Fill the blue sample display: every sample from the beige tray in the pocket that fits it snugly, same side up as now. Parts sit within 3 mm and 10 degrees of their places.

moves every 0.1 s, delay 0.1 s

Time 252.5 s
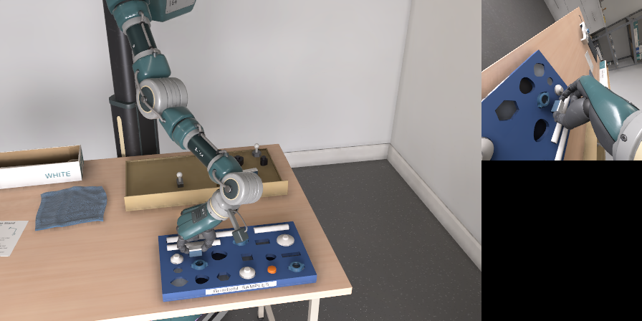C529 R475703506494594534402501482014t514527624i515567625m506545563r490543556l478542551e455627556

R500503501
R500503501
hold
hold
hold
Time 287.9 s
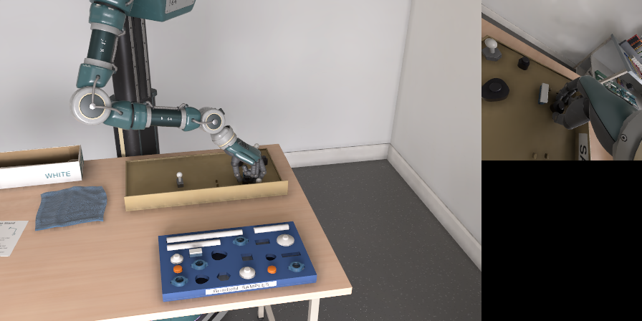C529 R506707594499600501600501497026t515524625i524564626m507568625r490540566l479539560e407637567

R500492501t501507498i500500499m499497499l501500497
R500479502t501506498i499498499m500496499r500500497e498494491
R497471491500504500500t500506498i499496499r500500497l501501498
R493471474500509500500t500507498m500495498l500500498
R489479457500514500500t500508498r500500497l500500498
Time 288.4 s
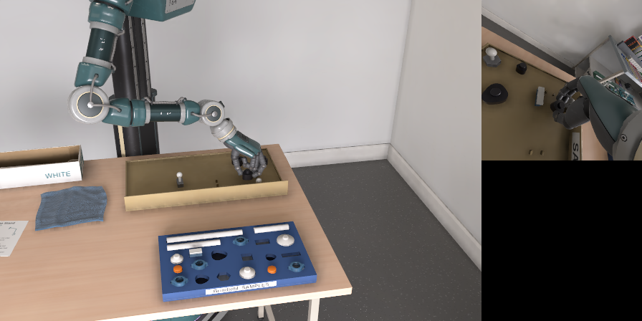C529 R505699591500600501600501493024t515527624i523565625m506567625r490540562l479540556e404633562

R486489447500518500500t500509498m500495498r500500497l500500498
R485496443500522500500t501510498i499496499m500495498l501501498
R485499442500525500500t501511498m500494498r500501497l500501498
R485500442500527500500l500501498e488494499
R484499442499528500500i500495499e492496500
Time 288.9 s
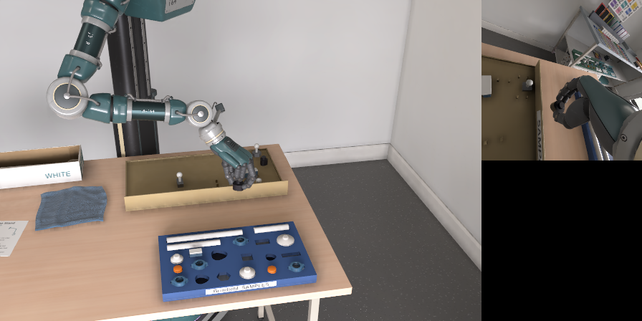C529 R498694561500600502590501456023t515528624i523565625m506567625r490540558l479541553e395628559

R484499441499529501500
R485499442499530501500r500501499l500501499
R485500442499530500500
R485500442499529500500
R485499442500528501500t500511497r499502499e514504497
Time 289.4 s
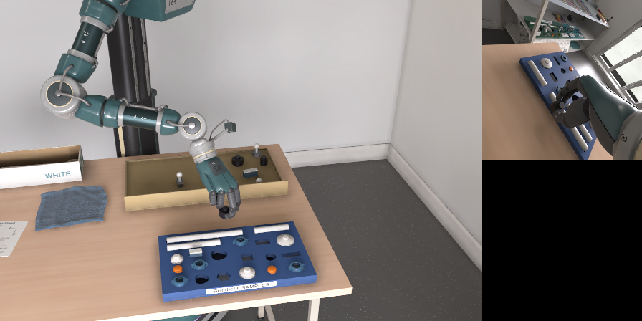C529 R490694529501600501553501415023t515528624i524564625m506567625r490542556l478542551e396630561

R485499442500527501500e517503493
R485500442499525500500e519502492
R485501444499523500500
R487504451499518501500
R489509460499513501500
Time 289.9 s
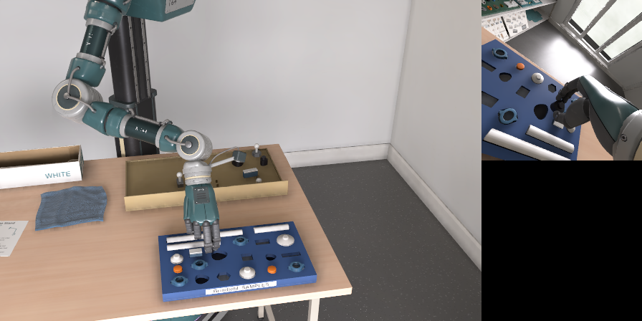C529 R482695497501600502509501400023t515528624i524564625m506567625r490543556l478542551e407631557

R493513473499509500500
R497516488499505500500
R499513498499502500500
R500506501
hold
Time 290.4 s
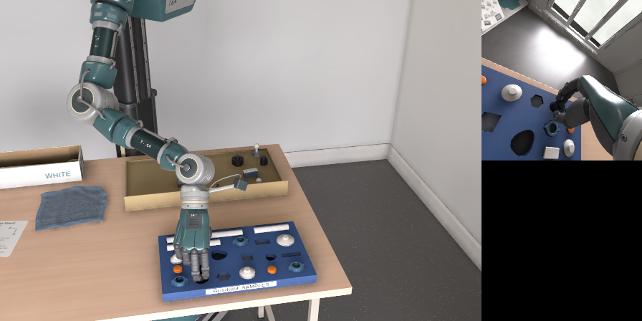C529 R480702487500600501498501400023t515528624i524564625m506567625r490543556l478542551e413632557

hold
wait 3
R499499501500501500500
R499500500500502500500
R500500500500502500500t502510498i499495499
R500500500
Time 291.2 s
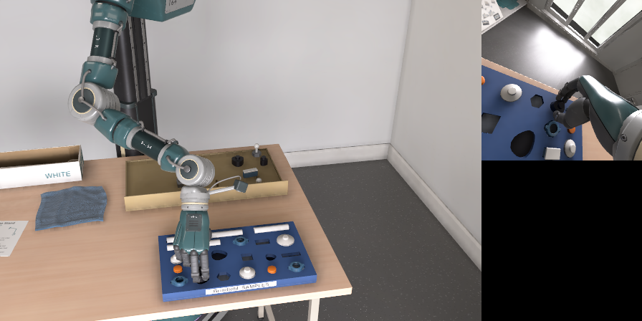C529 R480703487501600501496501400023t515528624i524564625m506567625r490543556l478542551e413632557

R499500500
R498500500
R498501501
R499501501
R500502501
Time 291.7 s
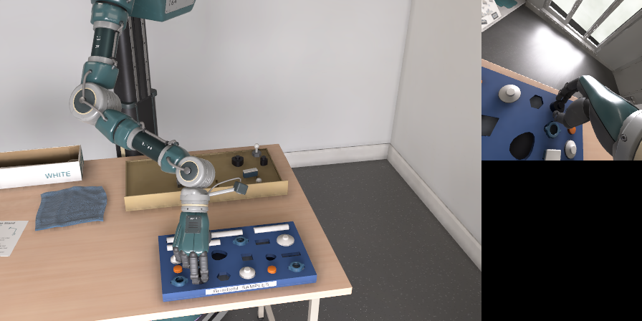C529 R479703486500600501496501400023t516527624i524564625m506567625r490543556l478542551e414632557

R500502501
hold
R500500501
R500500501
hold
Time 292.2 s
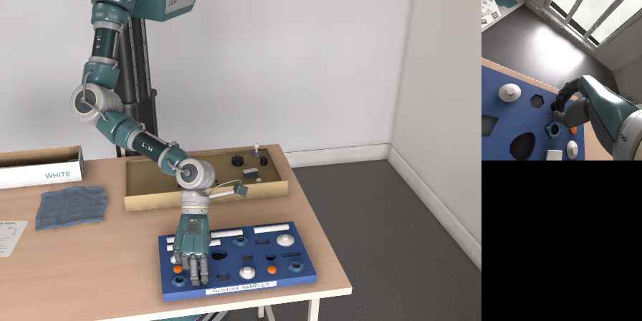C529 R480704486501600501496501400023t516527624i524564625m506567625r490543556l478542551e414632557

Rt500511497
hold
Rt500508498i499496499m500496499
Rt500503500i500499500m500498500
Rt501499500i500501500m500501500
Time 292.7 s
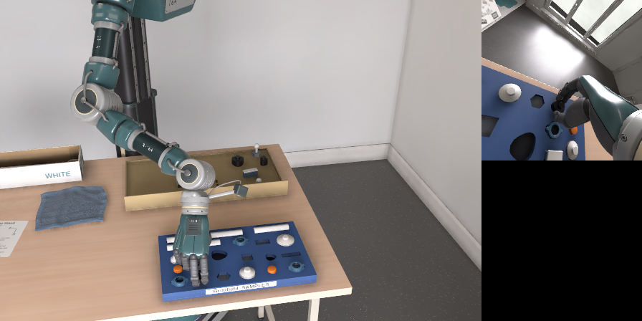C529 R480705486500600501496501400023t515527624i524564625m506567625r490543556l478542551e414632557

Rt501499500i500501500
Rt501498500i500502500m500502500
Rt500498500i500503500m500503500
Rt500496500i500504500m500504500
Rt500497500i500505500m500502500r500499502l500499501
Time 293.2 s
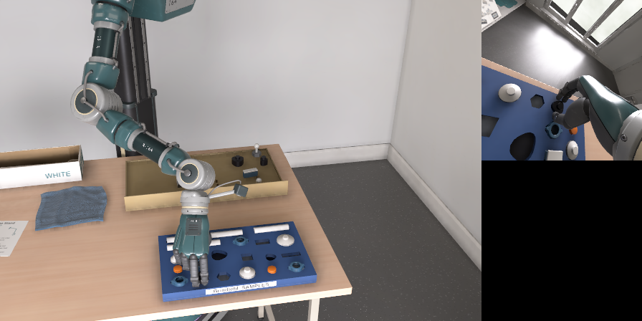C529 R480705486500600501496501400030t516524625i524568626m506571625r490543556l478542551e414632557

Rr501496503l501498505
Rr500499505l500499503
Rt499500500r500499504l501498504
Rr500501505l501498503
hold
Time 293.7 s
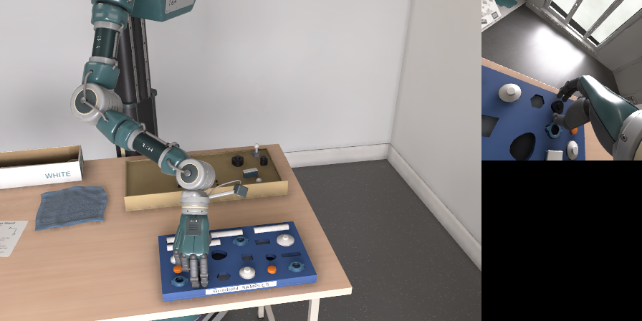C529 R480705486500600501496501400034t515522625i524572626m506571625r490541562l479539556e414632557

Rr500501503l500500502
Rr500500502
R500498502l500500501
R500488506r500499501l500500501
R502479512500499500500r500499501
R506479528500498500500e486499503
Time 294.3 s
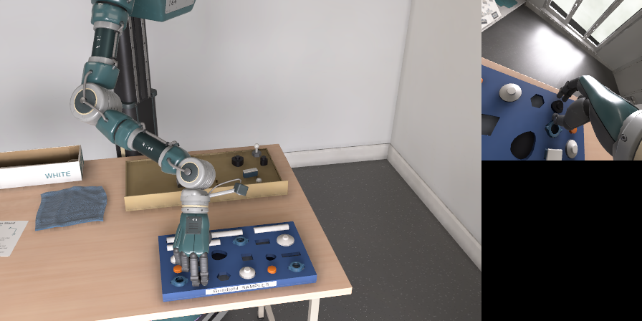C529 R480701487501600501496501400034t515522625i524572626m506571625r490541565l478539559e412632557

R510485545500497500500e486503510
R513492554500496500500e489507516
R514497557500495500500e492510518
R514500558500494500500e494510519
R514501558500494500500e497510520
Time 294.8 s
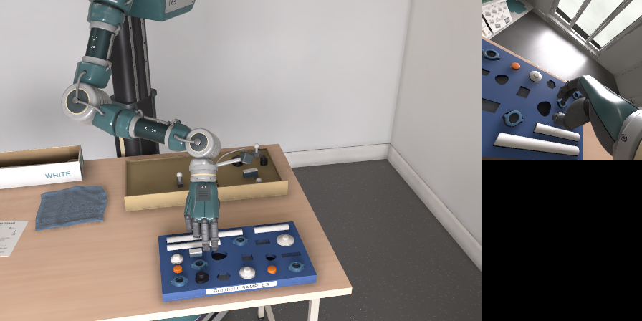C529 R486696512501600500503500400034t515522625i524572626m506571625r490540566l478539559e406636566

R514500558500494500500e499509520
R514500558501494500500e500510520
R514500557501494500500e502510520
R513501557500493500500e503509520
R513500558500493500500e504508521
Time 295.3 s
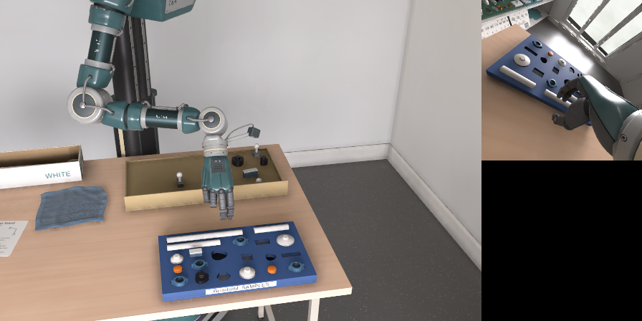C529 R493696543501600501514500401034t515522625i524572626m506571625r490540566l478539559e406641577

R513500558500493500500e506509522
R514500558500494500500e508509523
R514501557500494500500e510508524
R514500557500494500500e511507525
R513500557500494500500e512507525
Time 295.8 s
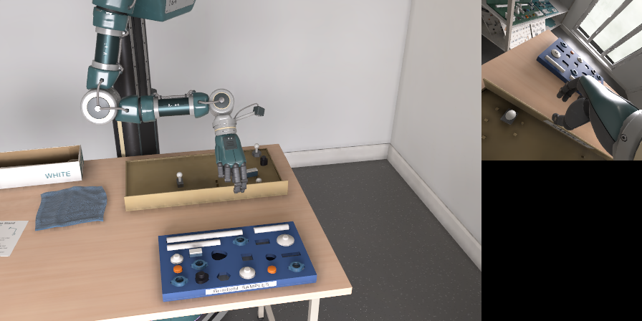C529 R500696574501600500526500403034t515522625i524572626m506571625r490540566l478539559e410646590

R513501555501495500500e513506525
R512502552501496500500e514505525
R511504545500497500500e513504523
R508506536500498500500e511503519
R506509524500498500500
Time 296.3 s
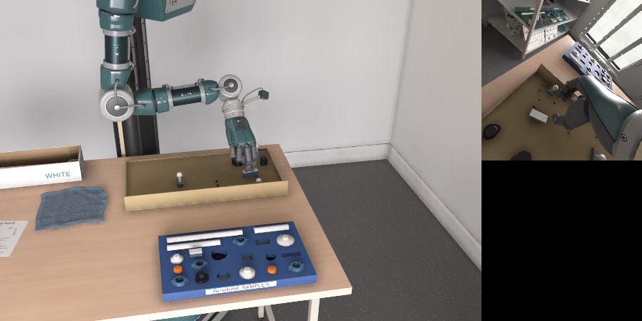C529 R506697601501600500533500406034t515522625i524572626m506571625r490540566l478539559e417648603

R503510514
R501507506
hold
hold
R500500501
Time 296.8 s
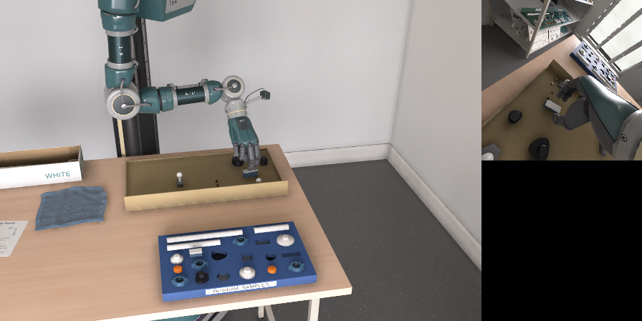C529 R507700606501600501534500406034t515522625i524572626m506571625r490540566l478539559e418649605

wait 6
R500501501
hold
hold
hold
R501506501t500505500i500495500m500495500
R501512501t501505499i500497499m500498499
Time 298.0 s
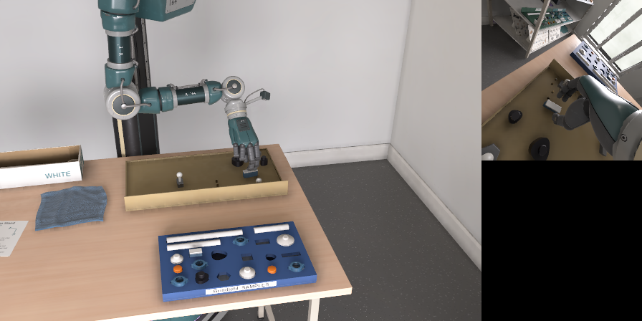C529 R507702606501600501534500406032t515523625i524571626m506570625r490540566l478539559e418649605

R500514501t500502500i500498500m500498500
R500513501t500502500i500499500m500499500
R500510501t500505499i499497499m500497499r500500499l501501499
R500506501t500501500i500499500m500499500r499500500l501500501
Rt500504500i500498500m500498500l501500500
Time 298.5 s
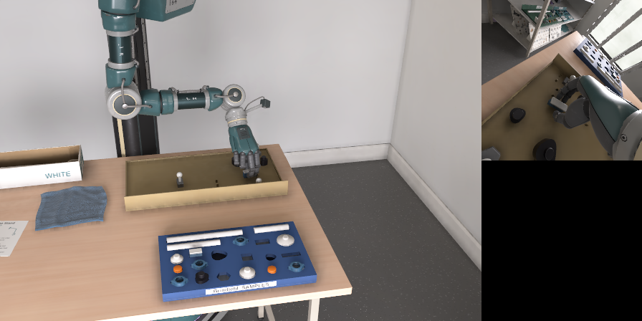C529 R507708606501600501534500406022t515529624i523566625m506567625r490540565l479539559e419649605

Rt500499501i500500501m500500501r500500501l500500501
Rt500502500i500499500m500499500
Rt500498500
Rt500502500i500497500m500497500
Rt500504500i500496500m500495500
Ri500495500
Rt500504500i500495500m500495500
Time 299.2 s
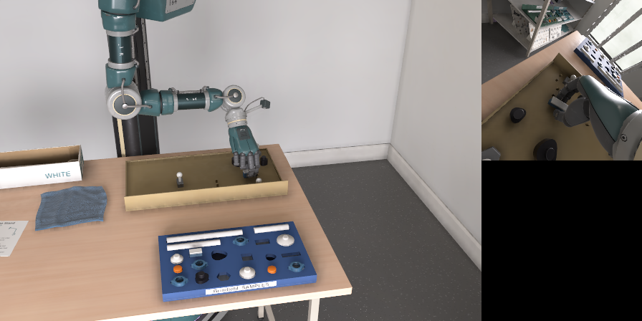C529 R507708606501600501534500406015t515532624i524562625m506562625r490540566l479539560e419649605

Rt500504500i500495500m500495500
Rt500504500i500495500m500495500
Rt500501500i500498500m500499500
Rt500505498i499498499m500498499r500500499l500500499
Rt501510497i499496498m500497498r500500497l500500498
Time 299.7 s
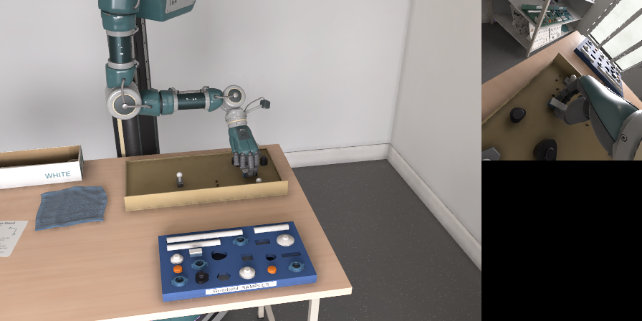C529 R507708606501600501534500406010t515533625i524558626m506559626r490540566l479539560e419649605

Rt501513496i499495498m500495497l501500497
R500498500t501511496r500500497
R501486499i499494498m499494497r500500497l501501497
R502474495t501510497m499494498r500500497
R505471478499501500500r500500497l500500498e503499486
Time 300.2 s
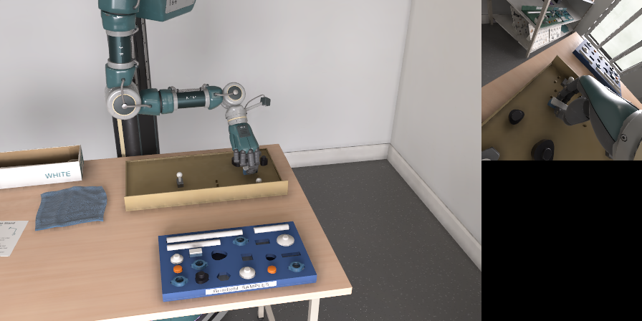C529 R508702605501600501534500406008t515535624i524558625m506558625r490540561l479540555e418649605

R509474460499502500500m500495498r500500497l500500498e507499477
R513483447499502500500e510498468
R514493442500503500500t501511497r500501497l500501498e512497465
R514498440500503500500e512495467
R514499441499503500500e513494471
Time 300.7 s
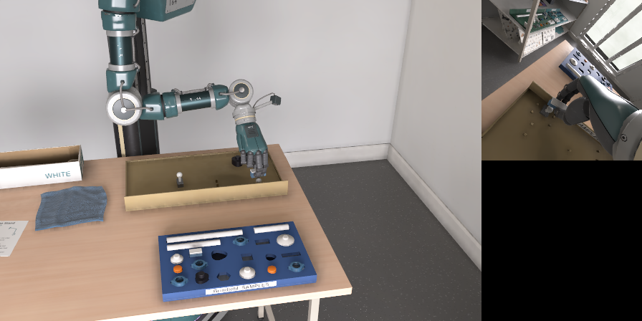C529 R515695577501600500530500405008t515535624i524558625m506558625r490541557l479541552e424647589

R514499441499504500500r500501499l500501499e514493474
R513499441499504499500e515493475
R513498441499504499500e516492475
R513498440499504500500r499501499e518490475
R514498441499503500500e520489476
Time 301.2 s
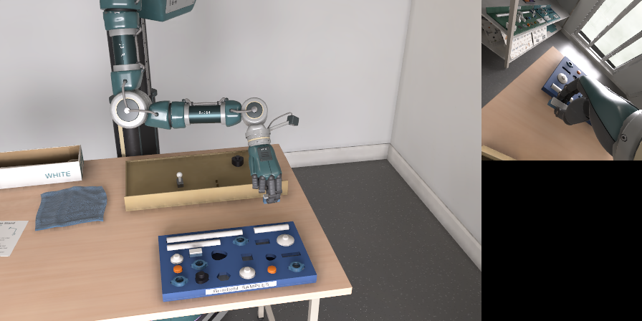C529 R522695548501600499524499403008t515535624i524558625m506558625r490542557l478542551e430644578

R514499441498503499500e521488477
R513500443499503499500e523486478
R512501445499503499500
R510506453
R508512465499501500500
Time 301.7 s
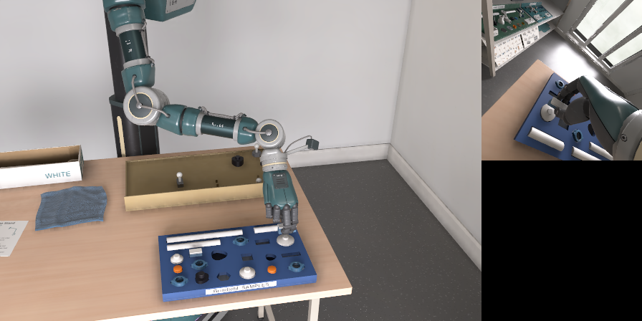C529 R530697514501600498519498402008t515535624i524558625m506558625r490542556l478542551e445635564

R504515481499501500500
R502516493
R500511500
hold
R499499502
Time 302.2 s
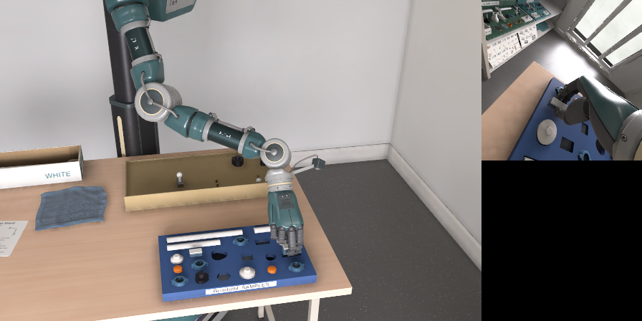C529 R531703508501600497518497402008t515535624i524558625m506558625r490542556l478542551e451633564

hold
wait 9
R500499500
R499500500
R499501500
hold
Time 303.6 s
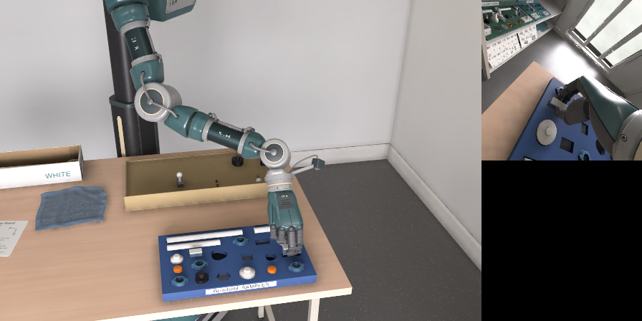C529 R531703508501600497518497402008t515535624i524558625m506558625r490542556l478542551e450633564

R499501500499500500500
R499501501
R500502502
hold
hold
